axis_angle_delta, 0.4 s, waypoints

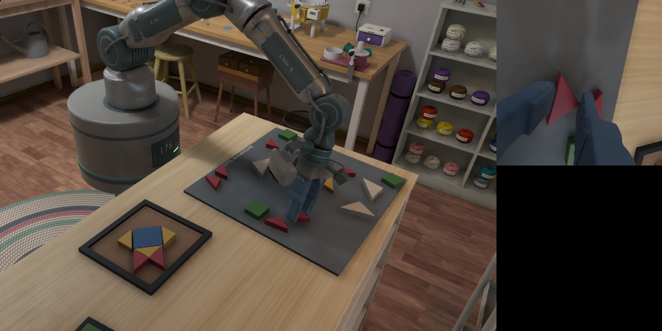R 671 -213 40, -10 -28 -95, -34 -89 30, 27. Base. Camera 874 -935 676, -34 75 -57, 89 45 6

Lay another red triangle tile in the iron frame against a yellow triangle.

position: -3.5 -2.9 2.6; rotation: 0.00 0.01 -1.00 10.1; gripper: 2.3
